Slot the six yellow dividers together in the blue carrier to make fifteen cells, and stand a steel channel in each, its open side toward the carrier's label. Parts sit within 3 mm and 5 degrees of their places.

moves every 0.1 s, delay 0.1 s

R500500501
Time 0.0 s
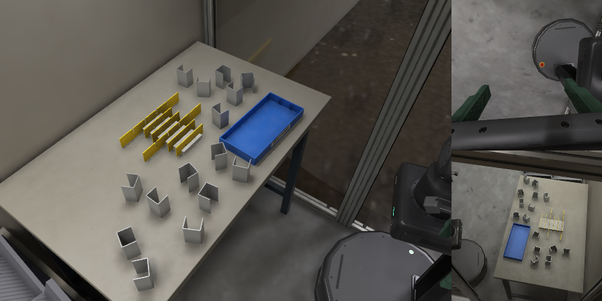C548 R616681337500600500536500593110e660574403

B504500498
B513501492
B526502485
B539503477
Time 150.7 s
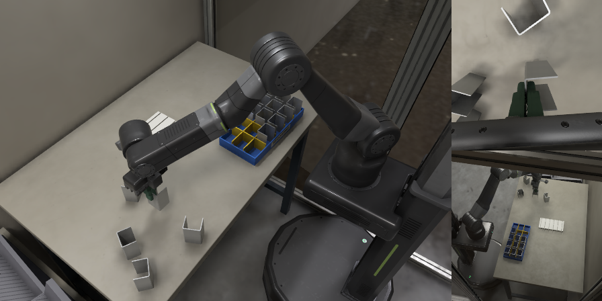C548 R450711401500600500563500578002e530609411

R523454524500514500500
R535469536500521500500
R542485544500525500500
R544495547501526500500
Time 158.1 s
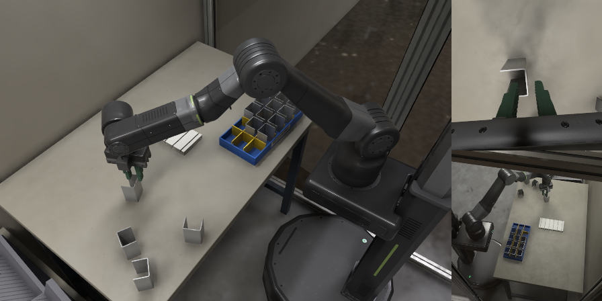C548 R436713418500600500598500482024e521617418

R501506500
R501514500
R501521500
R501523500
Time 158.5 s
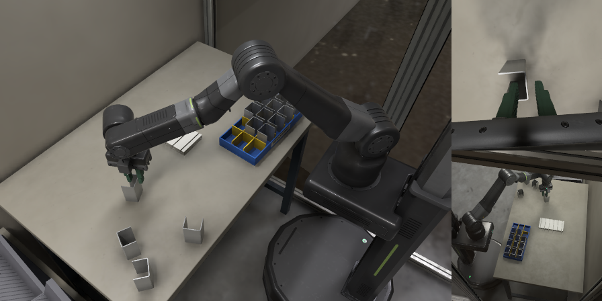C548 R436717418500600500598500482024e520618418

R502517500
R501507500500500501476
hold
hold
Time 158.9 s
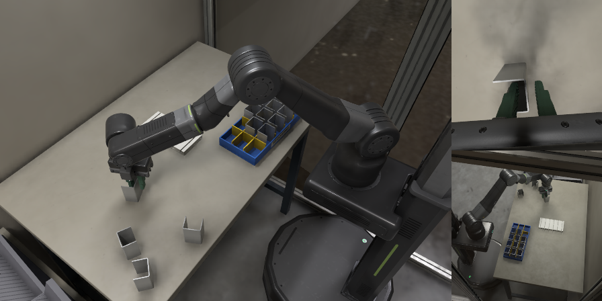C548 R436724418500600500598500482024e518621418

hold
hold
hold
R502498501
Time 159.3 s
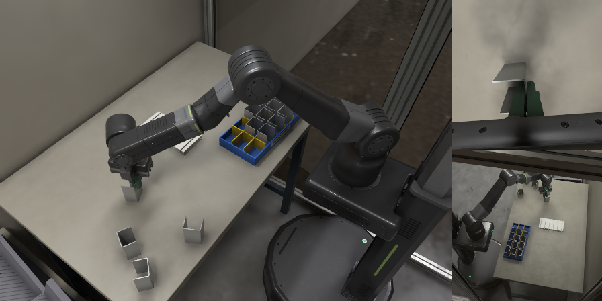C548 R436724418500600500598500482002e518621418

R502493501
R501485500
R501471500
R502459501500499500500
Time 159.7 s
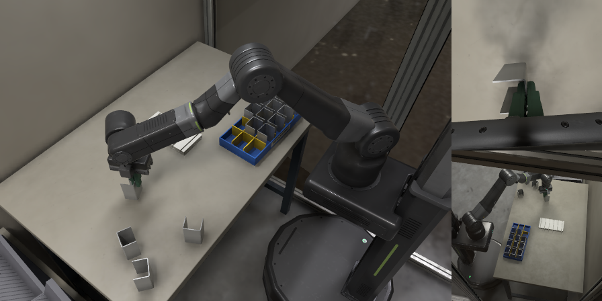C548 R436720418500600500598500482002e519620418

R507448505500494500500
R514445512500487500500
R528455524500475500500
R539472535500464500500
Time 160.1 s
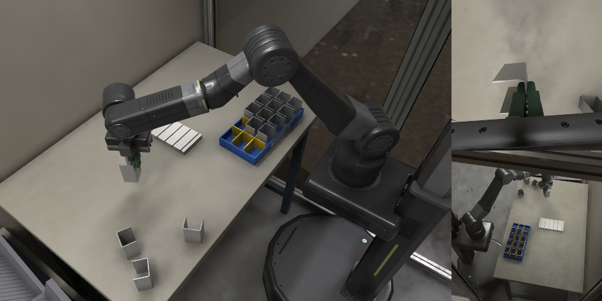C548 R440699421499600500600501497002e526610420

R545487540500458500500
R546496541500457499500
R546500540500456499500
R545501541500456500500
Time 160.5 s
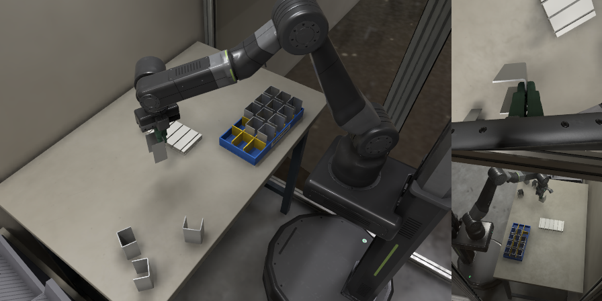C548 R458694438500600500584500555002e540596429

R546500541500456500500
R546500541501457500500
R546501540501457500500
R546501540500456500500
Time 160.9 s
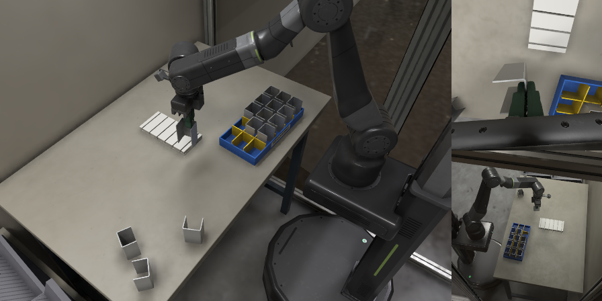C548 R478695455500600500534500594002e553588436

R546501541500456500500
R546501541501456500500
R545501540501457499500
R544502539501458499500
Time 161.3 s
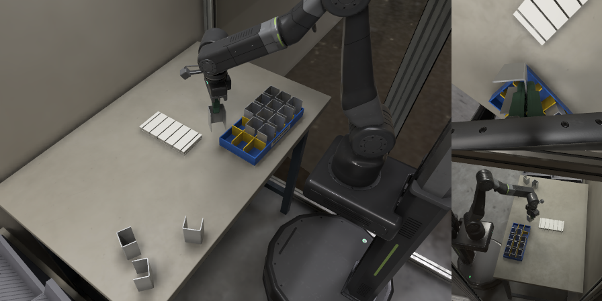C548 R497696473500600499470500595002e564582442

R538504535500463500500
R531506528500469500500
R521507519501479500500
R512507510501489500500
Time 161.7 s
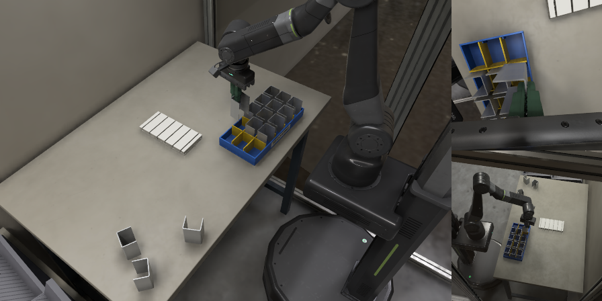C548 R512698486500600499427501569002e571580447

R505504504500495500500
R502501501
hold
hold
hold
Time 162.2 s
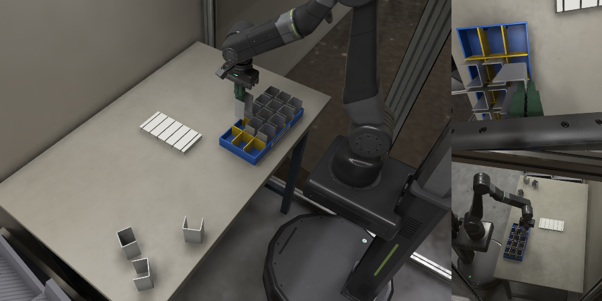C548 R514700488500600500423500563002e572580448

hold
R500500499
hold
R500499499
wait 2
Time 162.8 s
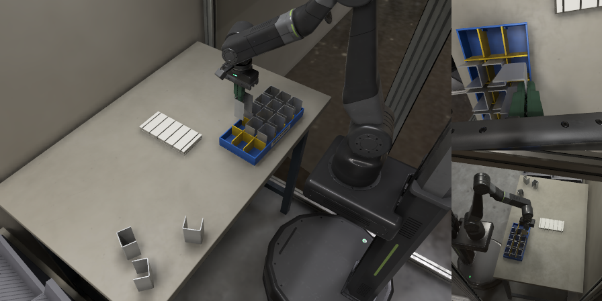C548 R514700488500600500423500563002e571580448

R501505500
R501513501
R501523501
R500531500
R501534499
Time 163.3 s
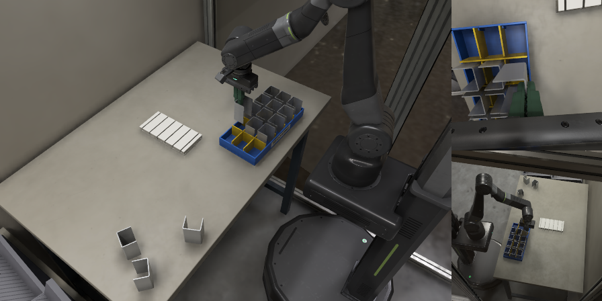C548 R514706488500600500423500563002e567582450

R501531499
R501524500
R501518500
R501510500
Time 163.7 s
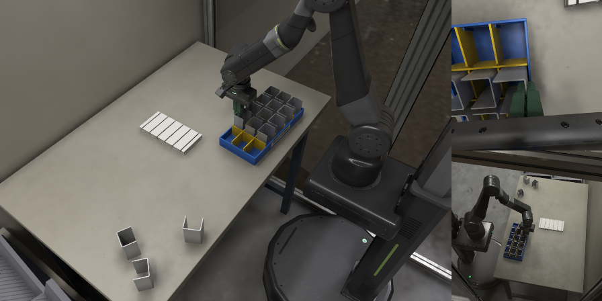C548 R514719488500600499423500563002e558587454

R501504499500500500522
hold
hold
hold
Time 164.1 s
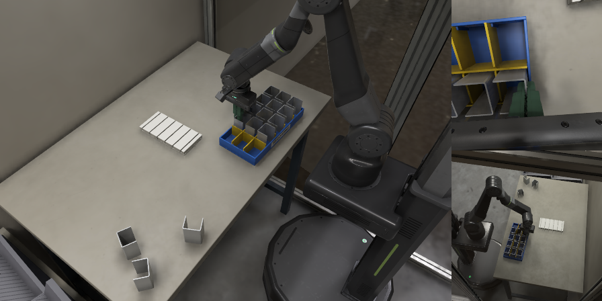C548 R514722488500600500423500563002e556588454

hold
hold
R501498500
R501493500
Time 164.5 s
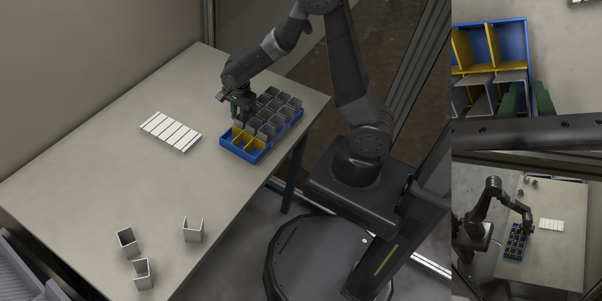C548 R514722488500600499423500563024e556588454

R501486499
R499475494500502500500
R496467485500504500500
R491472465500509500500
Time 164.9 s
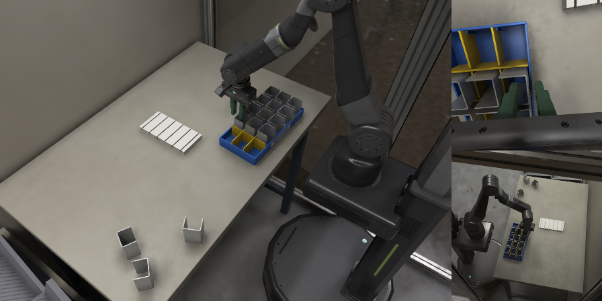C548 R513715486500600500424500565024e560586452

R485483446500514500500
R481493437500517500500
R480498435500518500500
R481500435499518500500
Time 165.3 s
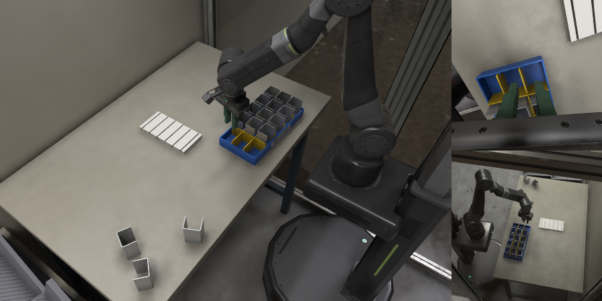C548 R506708464500600500439500579024e565582442

R481501435499517500500
R481501435499517500500
R480501435499518500500
R480502435499518500500
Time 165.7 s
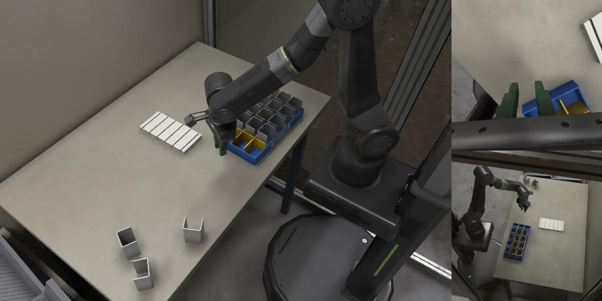C548 R497708436500600501461500592024e562583430

R480502435499518500500
R481501435499517500500
R481501435499517500500
R480502436499518501500
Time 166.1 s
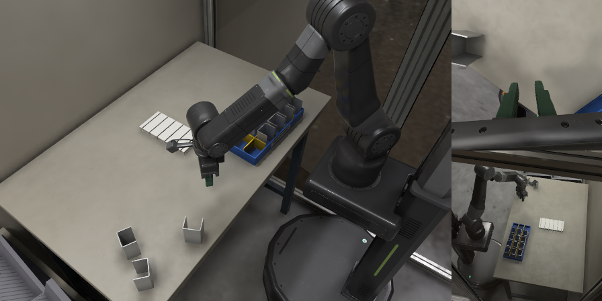C548 R488709408501600500486500599024e557587418

R481503438499517501500
R483504445499515500500
R486506455499513500500
R491508470499508500500
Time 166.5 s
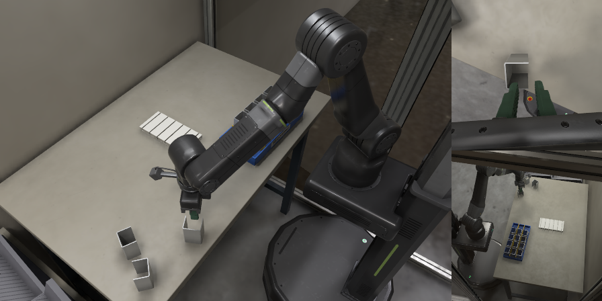C548 R480710383500600500510500599024e551593406

R496508484499504500500
R498505494
hold
hold
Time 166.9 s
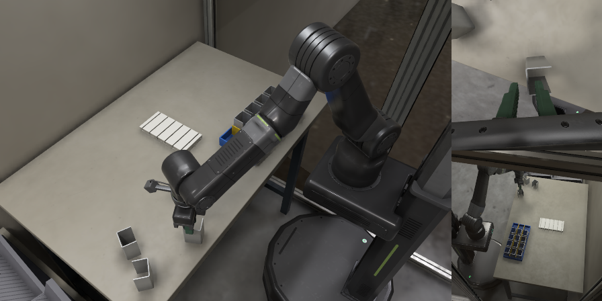C548 R478713377500600500516500599024e548597401

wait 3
R501499501
hold
hold
R502506501
R502514501
R501522501
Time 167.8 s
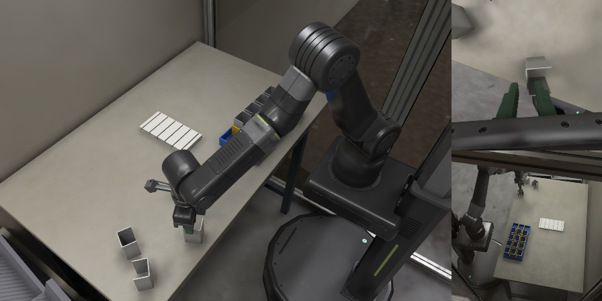C548 R478714377500600499516501599024e547598400

R500524500
R501517501
R501507501500500500476
R501501501
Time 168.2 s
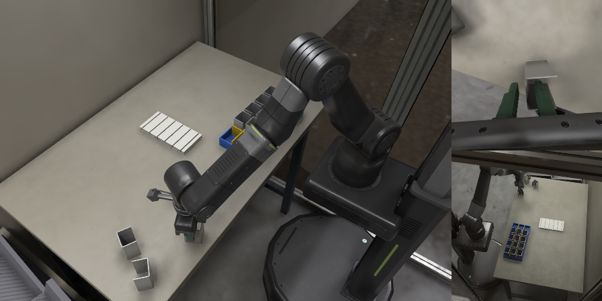C548 R478723377501600500516500599024e544601398

hold
hold
hold
hold
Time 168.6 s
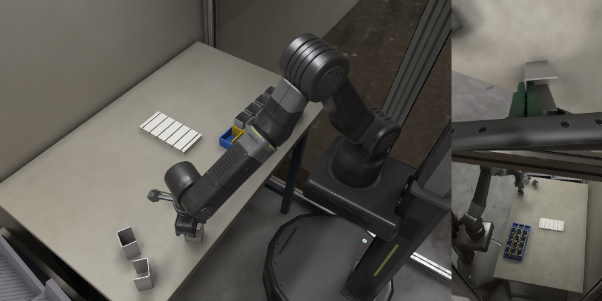C548 R479724377501600500516500599001e543602398

R501498500
R501493500
R501486500
R501474501
R501462502500501500500
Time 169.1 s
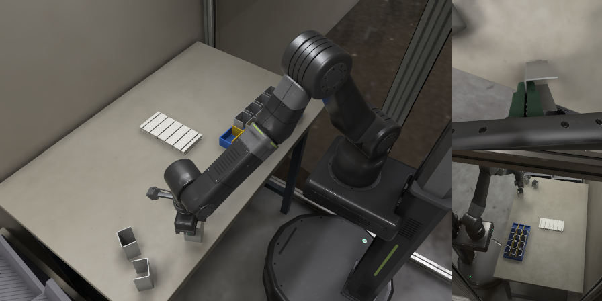C548 R479720377501600499516500599002e545600399

R503450506500504501500
R508446513501509500500
R517456530501521500500
R524471545500532500500
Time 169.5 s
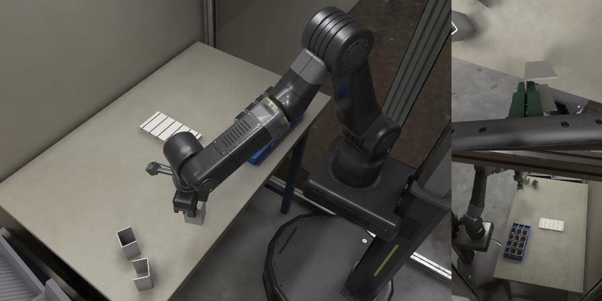C548 R481699381500600500526500597002e554592405

R529486554500538500500
R530495556500540499500
R530500557500541500500
R531502558500541500500
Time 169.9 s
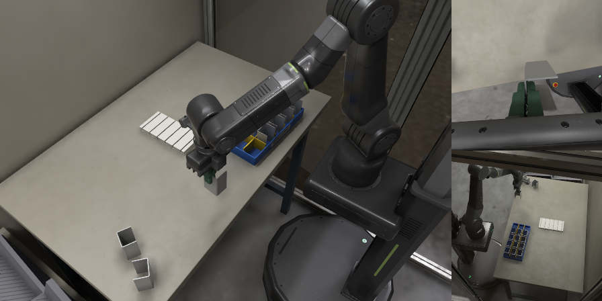C548 R493694404500600499574500568002e566583417

R531502558501541500500
R531502557501541499500
R531501557501541499500
R530502557500541500500
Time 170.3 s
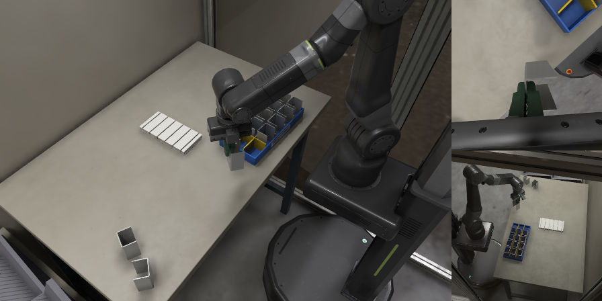C548 R506695428500600499599500513002e576578428

R530502557501540500500
R530503555501539500500
R526505548501534500500
R521507538501527500500
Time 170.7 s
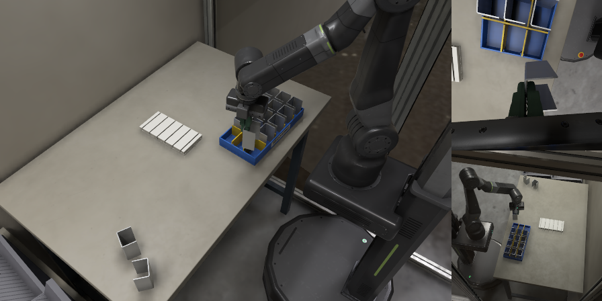C548 R519697452500600499590500456002e585576435

R513508525501517499500
R507507514500509499500
R502505506500504500500
hold
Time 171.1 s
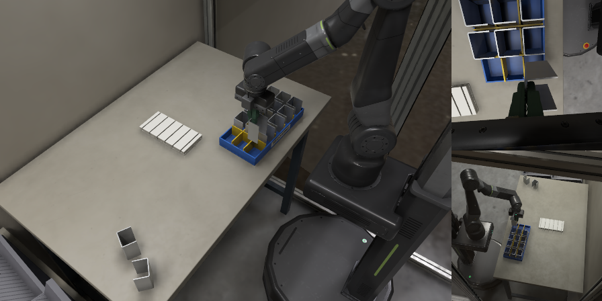C548 R524700461500600500577500437002e585576437

hold
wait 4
R500500499
hold
hold
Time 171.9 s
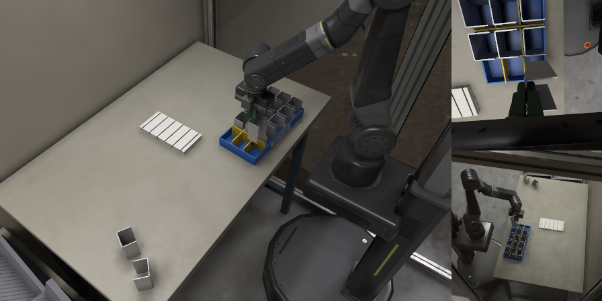C548 R523700461500600500577500436002e585576438

hold
R501505500
R501512500
R500523500
